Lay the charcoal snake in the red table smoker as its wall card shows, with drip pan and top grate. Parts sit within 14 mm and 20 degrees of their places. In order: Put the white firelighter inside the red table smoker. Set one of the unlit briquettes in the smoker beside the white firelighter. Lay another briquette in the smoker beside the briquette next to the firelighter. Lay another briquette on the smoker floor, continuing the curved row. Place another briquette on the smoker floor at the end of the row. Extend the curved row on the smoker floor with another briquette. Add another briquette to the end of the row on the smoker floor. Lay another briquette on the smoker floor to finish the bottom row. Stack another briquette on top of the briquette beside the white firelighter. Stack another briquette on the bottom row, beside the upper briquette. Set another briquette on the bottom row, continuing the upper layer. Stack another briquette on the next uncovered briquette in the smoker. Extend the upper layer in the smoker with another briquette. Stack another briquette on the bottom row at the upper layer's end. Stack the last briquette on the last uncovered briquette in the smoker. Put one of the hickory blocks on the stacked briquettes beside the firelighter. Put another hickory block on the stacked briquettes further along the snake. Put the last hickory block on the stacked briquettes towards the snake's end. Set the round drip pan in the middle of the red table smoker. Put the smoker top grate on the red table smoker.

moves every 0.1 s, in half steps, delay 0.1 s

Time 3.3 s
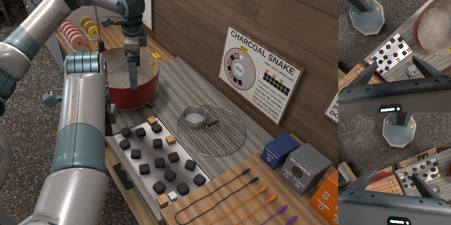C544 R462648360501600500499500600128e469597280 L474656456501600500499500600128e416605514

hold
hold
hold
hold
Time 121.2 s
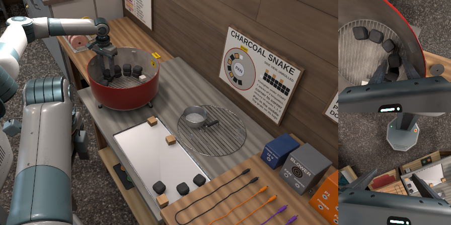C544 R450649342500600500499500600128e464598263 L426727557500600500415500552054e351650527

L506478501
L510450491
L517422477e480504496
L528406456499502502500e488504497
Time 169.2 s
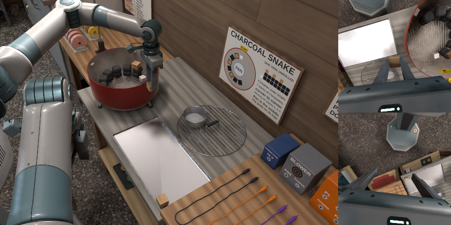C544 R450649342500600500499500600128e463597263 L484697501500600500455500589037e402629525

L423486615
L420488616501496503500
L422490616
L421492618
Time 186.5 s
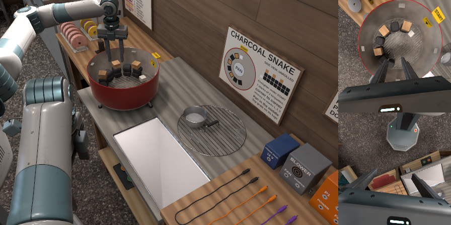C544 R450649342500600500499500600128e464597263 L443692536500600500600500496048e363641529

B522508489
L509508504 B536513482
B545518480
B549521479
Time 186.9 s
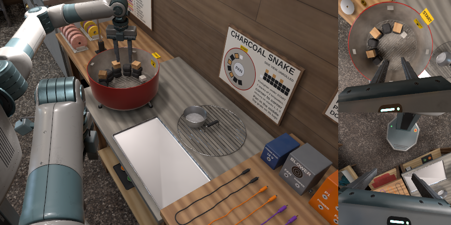C544 R462650344499600499503501600128e471597260 L462694537500600499600500492048e383641532

B544519481
B532514485
B517508492
hold
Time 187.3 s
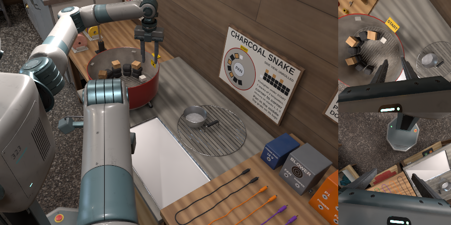C544 R476650343500600500509500600128e479596259 L487693537500600500599500487048e403642536

hold
hold
hold
hold
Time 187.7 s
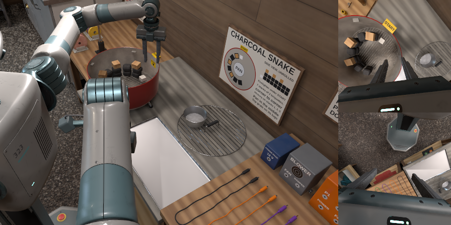C544 R475649343500600500509500600128e480596260 L486692537500600500599500487048e403642537

hold
hold
hold
hold
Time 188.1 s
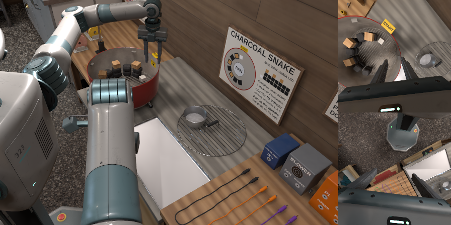C544 R476650343500600499509501600128e480596260 L487693537500600500599500487048e403642537

hold
hold
L511494490
L527492479
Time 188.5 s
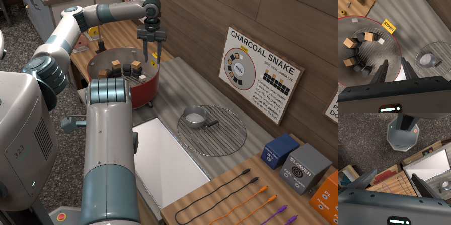C544 R476650343500600499509501600128e480596260 L487693537500600500599500487048e403642537

L555498461500498500500
L579508445500496500500
L598520432
L605530426500496500500
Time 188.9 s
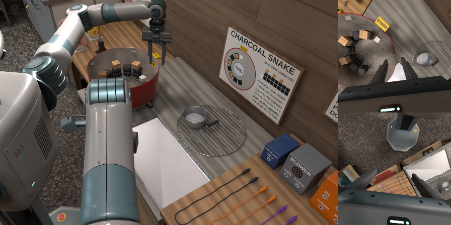C544 R476649343500600499509501600128e480596260 L496693531500600500599500488048e415638536

L607540427501494498500
L604548428501494498540
L599560430501494498540
L593572434501496498540
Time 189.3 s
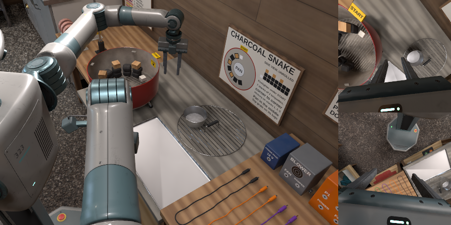C544 R476650343500600499509501600128e480596260 L514700519499600500600501491077e433636533

Re502502501 L584586439501496498539e597500469
L577596445501496498500
L570604450499494497500
L562608453499494497500
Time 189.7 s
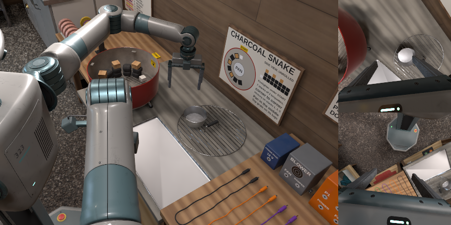C544 R476650343500600499509501600128e480596260 L528715509499600500600501493128e448637528

L556610457
L552606462501496498500
L542590470e560526463
L529568478
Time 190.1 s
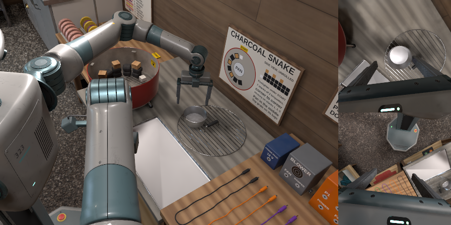C544 R476650343500600499509501600128e480595260 L538733502499600500600501496128e460642521

L515538487
hold
hold
hold
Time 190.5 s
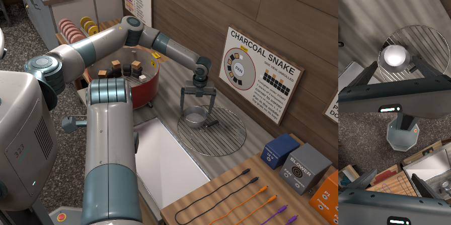C544 R476650343500600499509501600128e480595260 L541740500499600500600501497128e463643519

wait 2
L496496498
L495492498
L493490497
hold
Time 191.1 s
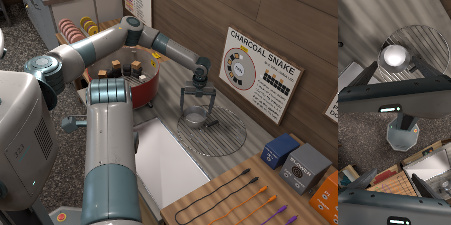C544 R476650343500600499509501600128e480595260 L541740500500600500600500497128e463643520

hold
hold
L499500497
L502516501501498498500
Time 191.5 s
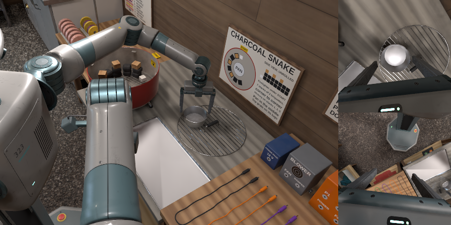C544 R476650343500600499509501600128e480595260 L540740500500600500600500497128e463643520

L504532502
L504540502
L502536501
L500524500
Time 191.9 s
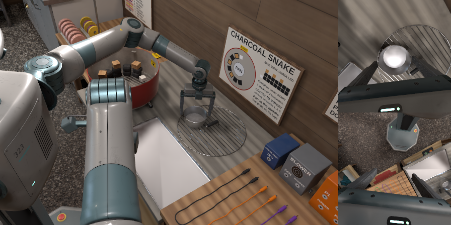C544 R476650343500600499509501600128e480595260 L541746500500600500600500498128e464645519

L498514499
hold
hold
hold
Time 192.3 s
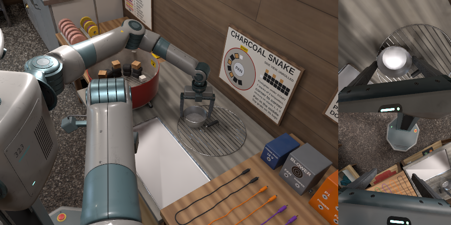C544 R476650343500600499509501600128e480595260 L541748500500600500600500498128e465646518

L496498498500500500484
hold
hold
hold
hold
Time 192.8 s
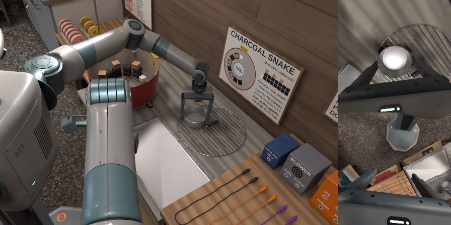C544 R476650343500600499509501600128e480595260 L541748500500600500600500498119e464646518

hold
L498478499500500500504
L496454498
L490420502
L482392505
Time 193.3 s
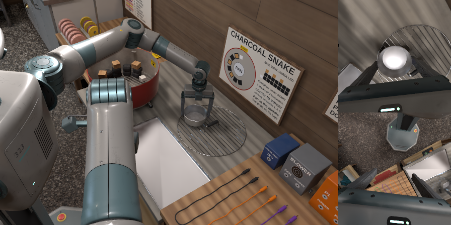C544 R476650343500600499509501600128e480595260 L541742501500600500600500498119e463644520

L468374512500498500500
Re500504500 L457368518500496500500e447456531
L441372524499490502500e437462533
L430378530499486502500e428468534
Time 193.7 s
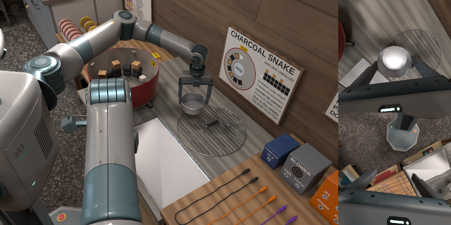C544 R476650343500600500509501600128e480595260 L535722503501600500600499500119e453637525

L417386533499482502500e417476535
L409392538499482502500
L401402541499480502500
L395408543499478502500
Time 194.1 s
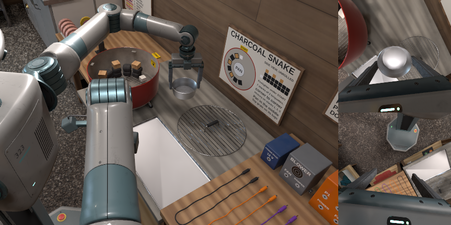C544 R476650343500600500509501600128e480595260 L521704510501600500600499510119e438635532

L389418547501478503500
L387424548501478503500
L381436552501478503500
L376448552499478502500
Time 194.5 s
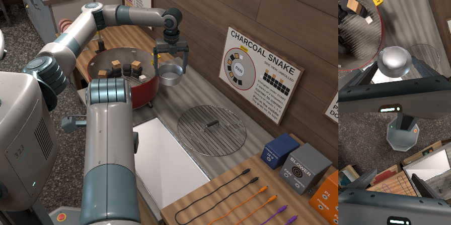C544 R476650343500600500509501600128e480596260 L503692518501600500598499522119e420637536

L370466556499478502500
L370486556499478502500e381538502
L373514555499478502500
L378540553499480502500e380528490
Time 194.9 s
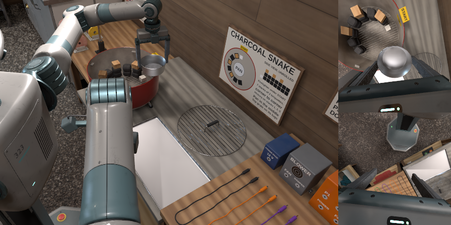C544 R476649343500600500509501600128e480596260 L483688527501600500594499534119e400643537

L389566549499480502500
L397584544502480501500
L409596538502482501500
L417604535500486500500e414520477
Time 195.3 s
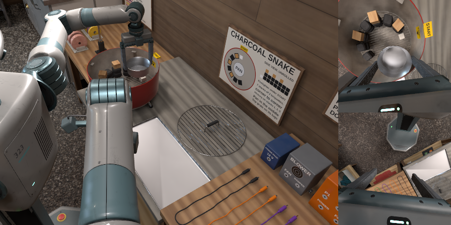C544 R476650343500600500509501600128e480596260 L465701535500600500589500545119e381646534

L423608531e423520477
L430606530e434522477
L441598524e447516481
L454584519e463512486
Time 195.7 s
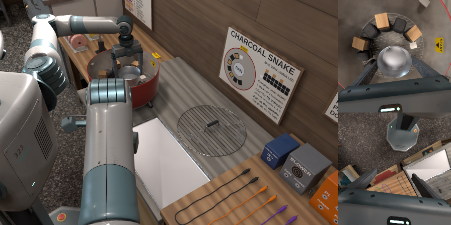C544 R476649343500600500509500600128e480596260 L455717540500600499588501548119e372648531

L468566512e480512491
L480548506
L490528502
hold
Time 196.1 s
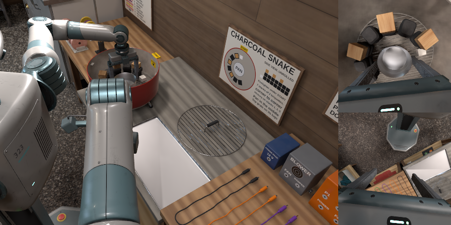C544 R476650343500600499509501600128e480596260 L450729542500600499588500548119e367651529

hold
hold
hold
L499498497500500500510
hold
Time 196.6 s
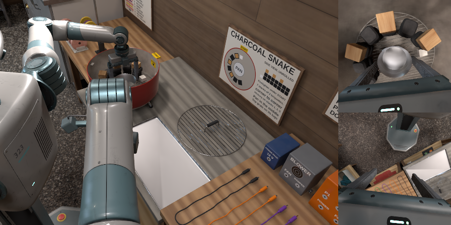C544 R476650343500600499509501600128e480596260 L450730542500600499588500548120e367651529

hold
hold
L498486499
L498468499
L502438496e502494501
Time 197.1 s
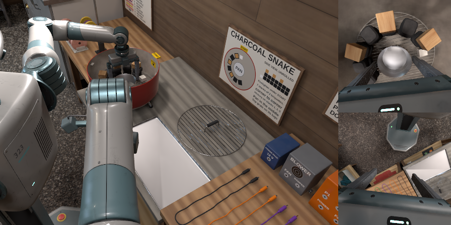C544 R476650343500600499509501600128e480596260 L450730542500600499588500548128e367651529

L510406491e509492504
L524382486500502500500e524484511
L540374478500504500500e540478518
L560380468502512501500e566476525
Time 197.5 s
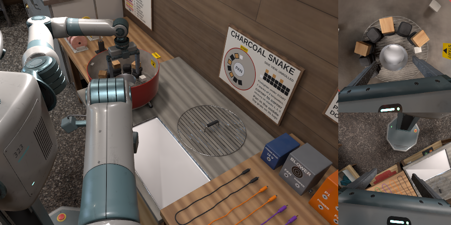C544 R476649343500600499509501600128e480596260 L451717542500600499588500548128e367649529

L582394458502520501500e592474530
L602416449500532500500e613476531
L615442444500540500500e623472528
L623464439500546500500e632472523
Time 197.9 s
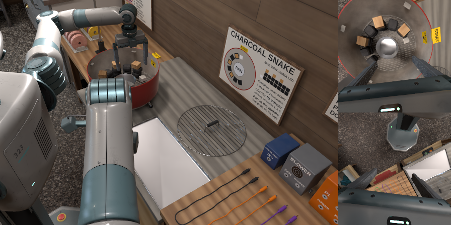C544 R476650343500600499509501600128e480596260 L466698535500600500593500536128e385644535

L627482436500548500500e635472516
L628496434500548500460e638474509
L628506434500548500460
L628514434501548498460
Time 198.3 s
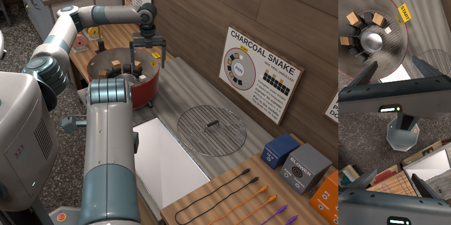C544 R476649343500600499509501600128e480595260 L487695525499600500600501510099e407639537

L626524433501548498460
L626530433499548497466
L623536434499548497500
L621542435501548498500
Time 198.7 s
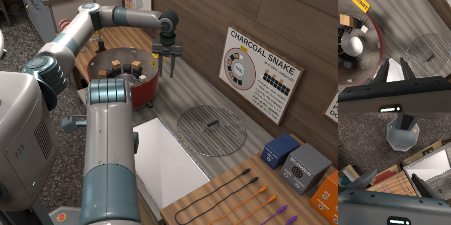C544 R476650343500600499509501600128e480595260 L509700514499600500598501482040e429636534

L620546437501548498500
L618550436501548498500e627496451
L617554438501548498500
L614558439501548498500
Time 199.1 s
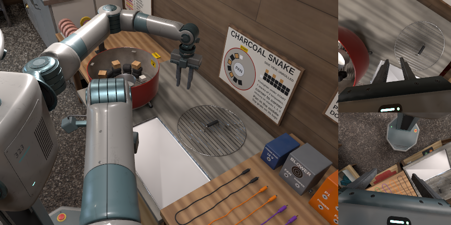C544 R476650343500600499509501600128e480595260 L526707505499600500591501459040e445636529

L612564440500548496500
L609574441500548496500
L603582445500548496500
L592594451501546498500e598542423
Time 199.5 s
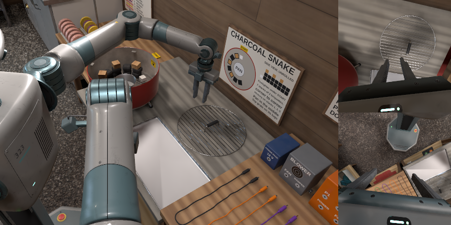C544 R476650343500600499509501600128e480595260 L545717495499600500576501435040e465638519

L577604460501540498500e586546424
L557600471501532498500
L534584482502520496500
L517560492502512496500
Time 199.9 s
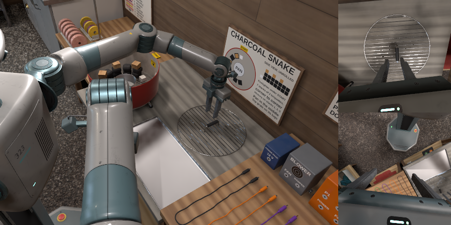C544 R476649343500600499509501600128e480595260 L560735487499600500557501418040e481646505

L505532498
hold
L498500499
hold
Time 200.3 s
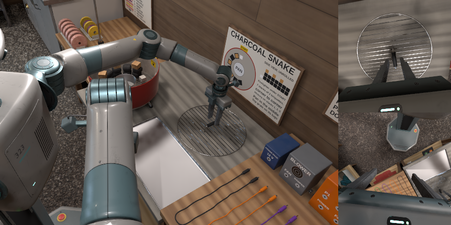C544 R476650343500600499509501600128e480595260 L562742486500600500554500416040e482649504

hold
L497518501
L499536502
L499546502500502500500
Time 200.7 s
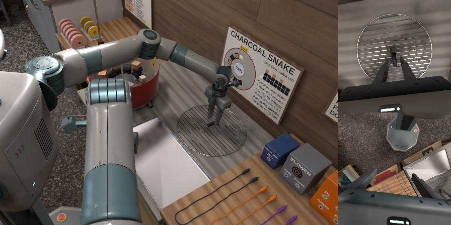C544 R476650343500600499509501600128e480595260 L562743487500600500554500416040e482650503

L500540500
L499526497
L497514497
hold
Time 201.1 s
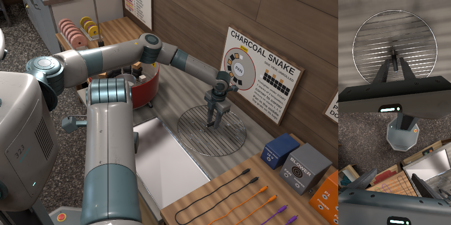C544 R476650343500600499509501600128e480595260 L562750487500600500554500416040e483653502

L496500498
hold
L498498499500500500466
L498498499
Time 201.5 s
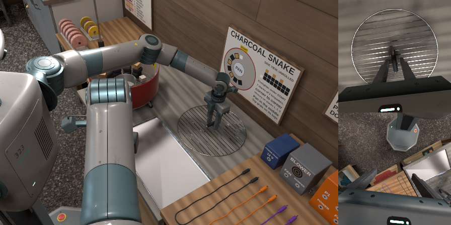C544 R476650343500600499509501600128e480595260 L562750487500600500554500416040e483653502

hold
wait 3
L498480499
L496458498
L496422500e494460513
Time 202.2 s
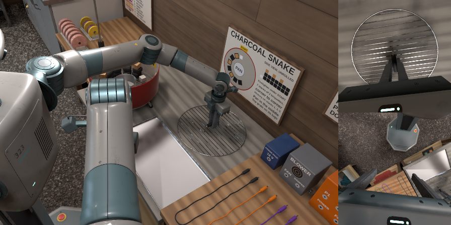C544 R476650343500600499509501600128e480595260 L562750487500600500554500416016e482653502

L491392500
L483368503500498500500
L477360507500494500500
L469360510498486499500
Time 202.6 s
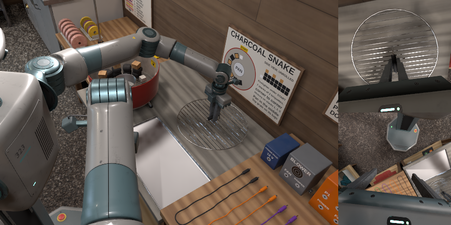C544 R476650343500600499509501600128e480595260 L560734487500600500554500416016e479644507

Re502506501 L459364514498478499500e460444537
L445370520500468500500e451448542
L435374524500460500500e444450543
L421384531500456500500
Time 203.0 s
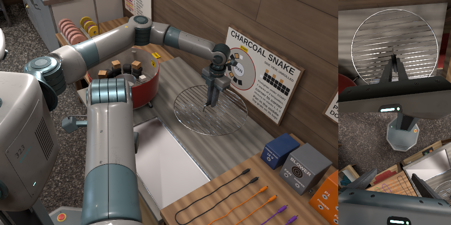C544 R476650343500600499509501600128e480595260 L555715490500600500563500422016e473637513

L410396535498454499500
L399412540499452502500
L388426545499452502500
L383440547499452502500
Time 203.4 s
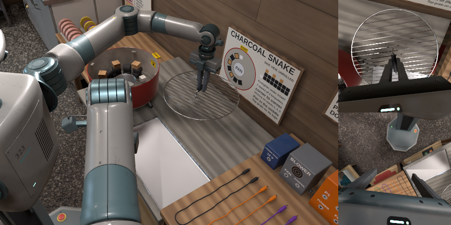C544 R476649343500600500509501600128e479596260 L539697496501600500583500444016e456631524

L378452549500452500500
L374464551500452500500
L372474552500452500500
L370480552499454502500
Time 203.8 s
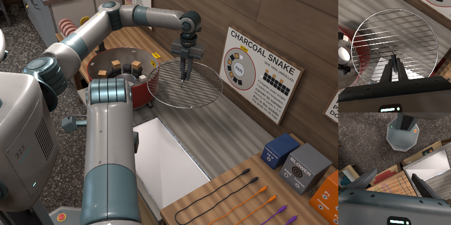C544 R476650343500600500509501600128e479596260 L522690504501600500594499466016e441633530

L370484552499454502500
L372486552499454502500
L371486554499452502500
L373488555500452500500
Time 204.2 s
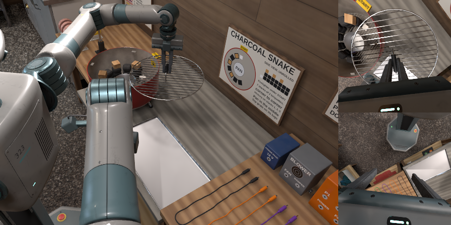C544 R476650343500600499509501600128e479596260 L499688514501600500600499495016e415638536

L372490557500452500500e379536501
L374494558500452500500e377534496
L375498560497452501500e373518490
L376504563497452501500e369488484
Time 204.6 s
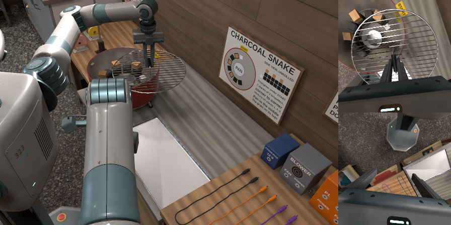C544 R476649343500600500509501600128e479596260 L481687522501600500598499519016e400642537

L379510566499454502500e367462478
L386514570502460501500e380454475
L397516568502466501500
L418518558502476501500
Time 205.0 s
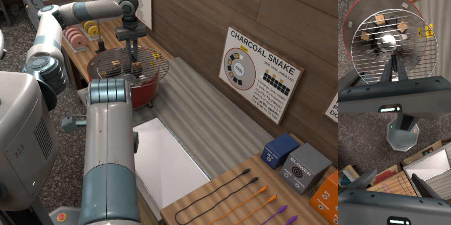C544 R476649343500600499509501600128e480595260 L459690535501600499589500546016e373638532

L439518543500484500500
L463512523
hold
hold
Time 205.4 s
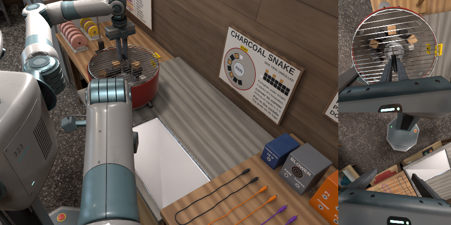C544 R476650343500600499509501600128e480596260 L450694542501600499584500554016e366637529

hold
hold
L498508499502500501500
L498522499
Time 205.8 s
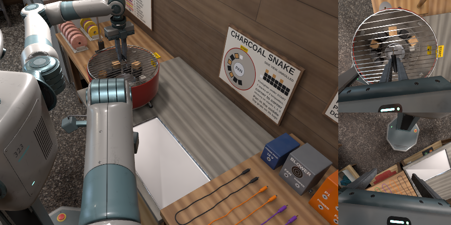C544 R476650343500600499509501600128e480596260 L450694542501600500584500554016e366637529

L498532499
L499530497
L498526499
L497522497500500500500
